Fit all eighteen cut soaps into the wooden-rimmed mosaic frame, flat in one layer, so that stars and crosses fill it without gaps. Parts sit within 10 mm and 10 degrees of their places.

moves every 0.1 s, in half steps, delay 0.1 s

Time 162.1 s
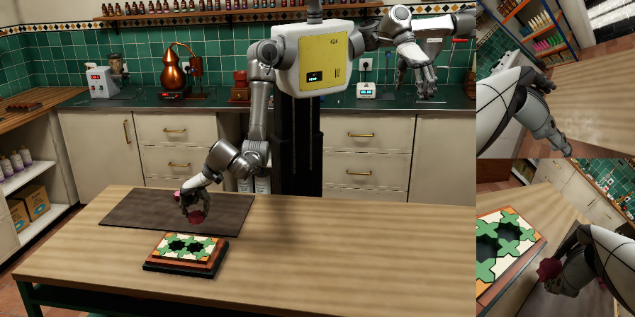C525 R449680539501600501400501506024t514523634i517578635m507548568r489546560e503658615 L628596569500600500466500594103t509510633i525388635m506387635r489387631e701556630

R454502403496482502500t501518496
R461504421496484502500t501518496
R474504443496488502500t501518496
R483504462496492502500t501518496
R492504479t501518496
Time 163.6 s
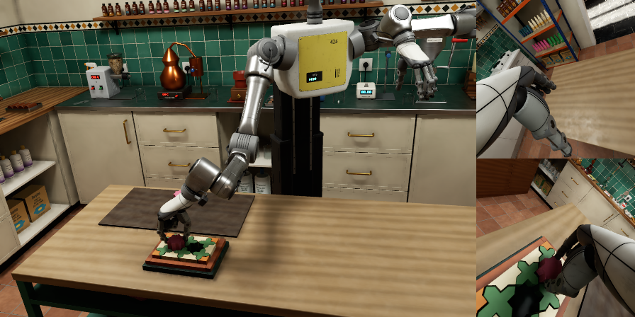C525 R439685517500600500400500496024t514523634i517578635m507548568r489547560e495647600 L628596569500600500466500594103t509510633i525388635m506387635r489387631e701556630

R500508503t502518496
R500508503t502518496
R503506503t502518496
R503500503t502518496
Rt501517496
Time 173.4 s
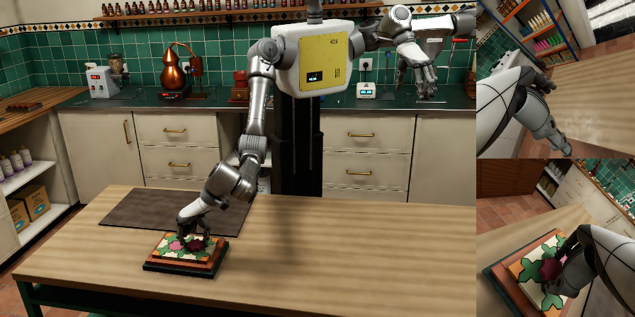C525 R453687513500600500400500493026t514520634i516576635m507548568r489547560e503648599 L628596569500600500466500594103t509510633i525388635m506387635r489387631e701556630

Rt500499500
Ri500501499
Rt500499500i500502500
Rt499496500i500506500m500500501
Rt499495500i500510500m500499506r500498505
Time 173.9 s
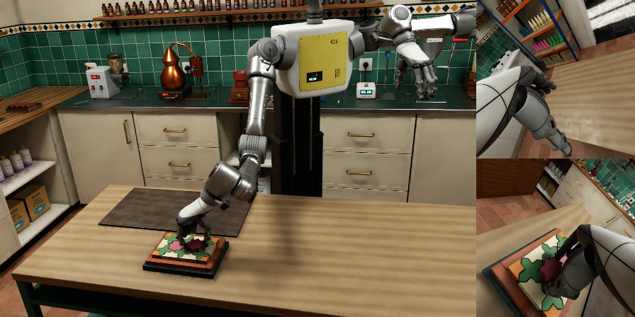C525 R453687513500600500400500493029t513517634i516578635m507548568r489547560e503648599 L628596569500600500466500594103t509510633i525388635m506387635r489387631e701556630

R500490503t499496500i500511500m500498508r500497507
R500472503t500500501i501509500m500498508r500497507
R500448503t500502500i500502500m500500506r500499506
R502430504500498500500i500498500m500501504
R498416509500494500500i500496501m500501503r500500503
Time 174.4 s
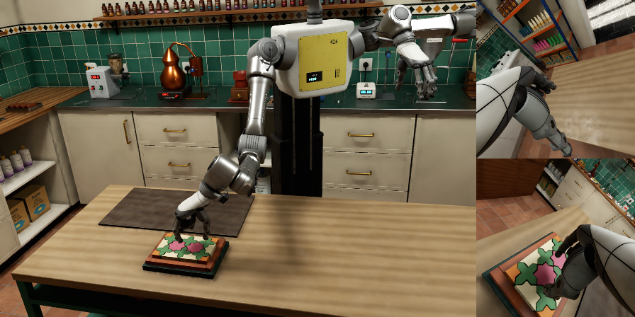C525 R453677513500600500400500492035t513516634i516588635m507547578r489544570e503647598 L628596569500600500466500594103t509510633i525388635m506387635r489387631e701556630

R494406519500490500500
R484410535500478500500i500499500e469500510
R471422555500466500500
R462442571501454499500
R457464582503444500500
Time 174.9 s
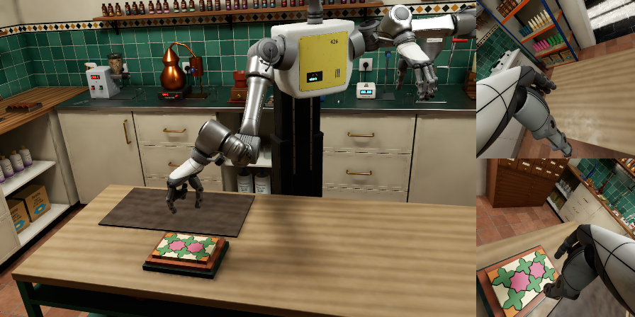C525 R447656524500600499406500467034t513516634i516586635m507547580r489544571e494650605 L628596569500600500466500594103t509510633i525388635m506387635r489387631e701556630

R453482590501440501500
R453492592500438500500e435526597
R455496587501442499500e436516593
R462498577501450499500
R471498558499462499500
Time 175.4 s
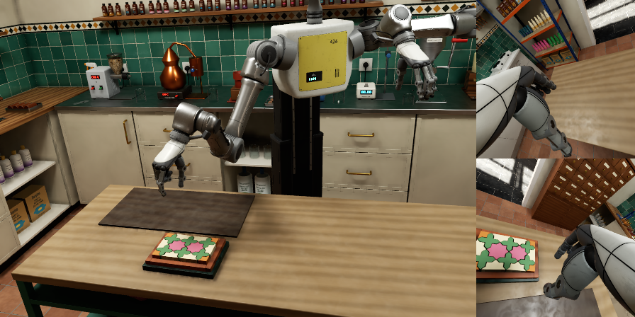C525 R435654546500600500437500422034t513516634i516586635m507547580r489544571e477656630 L628596569500600500466500594103t509510633i525388635m506387635r489387631e701556630

R479498540499474499500
R488498525500486500500
R496498510500494500500
hold
hold
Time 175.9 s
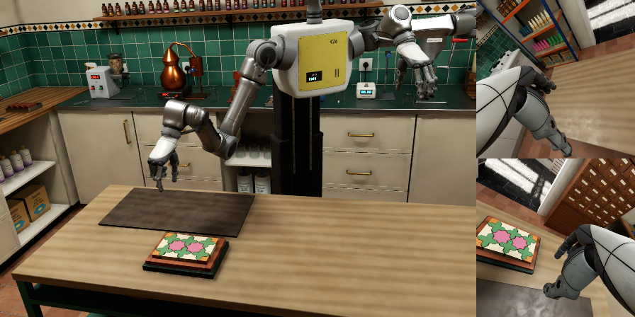C525 R432654552500600500448500415034t513516634i516586635m507547580r489544571e474656636 L628596569500600500466500594103t509510633i525388635m506387635r489387631e701556630

hold
hold
hold
R502498504
hold
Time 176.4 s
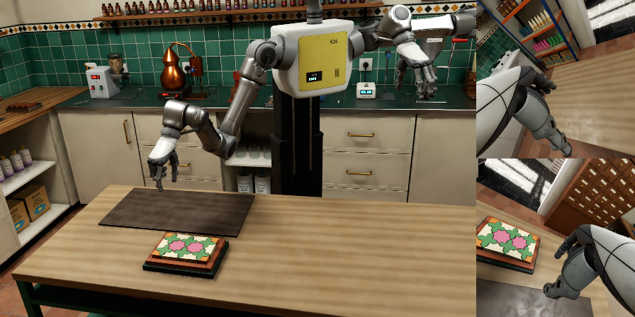C525 R432654552500600500448500415034t513516634i516586635m507547580r489544571e474656636 L628596569500600500466500594103t509510633i525388635m506387635r489387631e701556630

hold
hold
hold
hold
hold
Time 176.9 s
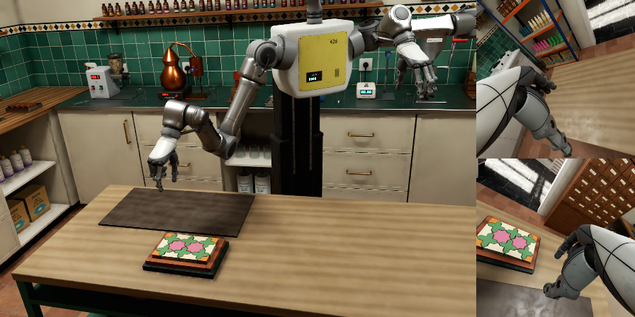C525 R432654552500600500448500415034t513516634i516586635m507547580r489544571e474656636 L628596569500600500466500594103t509510633i525388635m506387635r489387631e701556630

done
